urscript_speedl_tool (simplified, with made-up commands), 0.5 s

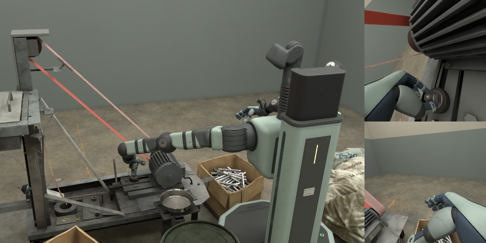R 319 786 1843, -74 65 -18, -22 1 98, 81, tips 13 -10 103, 18 89 104, 3 90 105, -11 90 102. L -215 1062 1751, -4 100 0, -18 -1 -98, 10, tips 12 -23 104, 13 -54 105, 6 -37 61, -9 -34 54. Camera 1130, 1 40 92, 100 -3 0

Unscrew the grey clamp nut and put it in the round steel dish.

right: speedl(in_tool([0.000, 0.000, 0.000, 0.00, 0.00, 0.00]), a=5)
right: rq_move(0)
right: set_thumb([0.000, 0.000, 0.000])
right: set_index([0.000, 0.000, 0.000])
right: set_middle([0.000, 0.000, 0.000])
right: set_ring([0.000, 0.000, 0.000])
left: speedl(in_tool([-0.001, 0.003, 0.000, 0.09, 0.47, -0.93]), a=5)
left: rq_move(255)
left: set_thumb([0.001, -0.006, -0.003])
left: set_index([0.001, 0.004, -0.003])
left: set_middle([0.000, 0.000, -0.006])
left: set_ring([0.001, 0.000, -0.005])
